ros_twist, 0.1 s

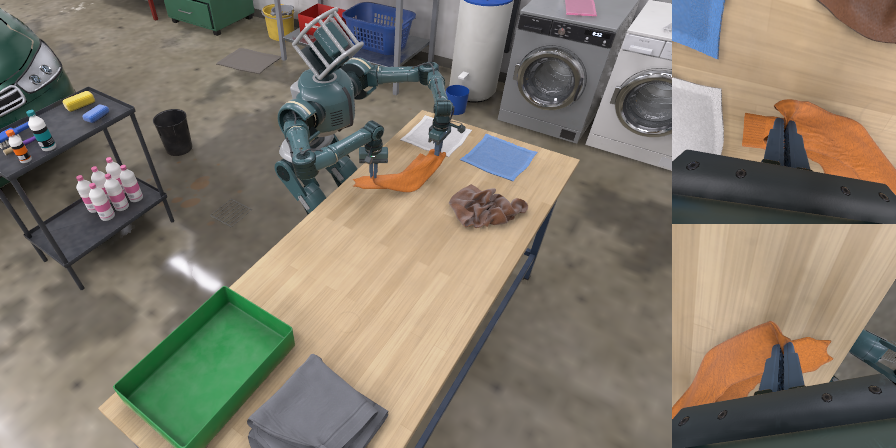R 377 -164 103, 1 0 -100, -84 -54 0, 3. L 522 111 102, 0 0 -100, -1 -100 0, 3. Base. Camera 1217 -1493 1350, -45 57 -69, 81 58 -4

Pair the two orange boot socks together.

right_twist: {linear: {x: -0.052, y: 0.033, z: -0.029}, angular: {x: 0.00, y: 0.00, z: 0.00}}
right_gripper: {position: 0.000}
left_twist: {linear: {x: -0.059, y: 0.027, z: -0.020}, angular: {x: 0.00, y: 0.00, z: 0.00}}
left_gripper: {position: 0.000}
cmd_vel: {linear: {x: 0.000, y: 0.000}, angular: {z: 0.00}}
